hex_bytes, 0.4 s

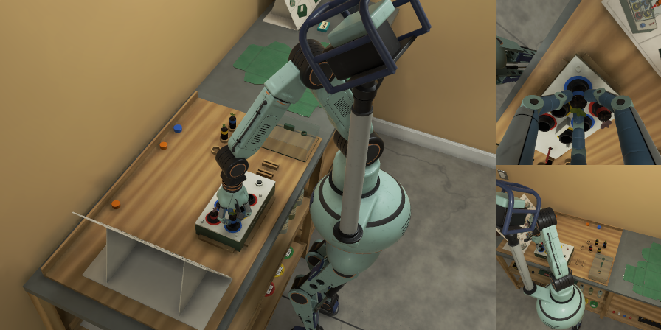R -22 1336 1048, 1 100 1, -97 1 24, 21, tips 0 -18 146, 16 9 146, -16 10 146. Base. Camera 2313, 1 72 69, 100 -2 0

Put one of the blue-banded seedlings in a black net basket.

7F67F78D3800800800F56800800800800800800800800800800800800
